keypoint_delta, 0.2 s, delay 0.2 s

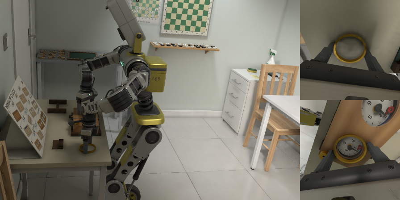R -294 783 1714, 0 100 0, -53 0 -85, 90. L -224 840 1404, 0 100 0, 5 0 100, 82. Base. Camera 854, 4 37 93, 99 -11 0

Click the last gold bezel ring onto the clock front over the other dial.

R500486500 L500465500499501490500501510 B500500500
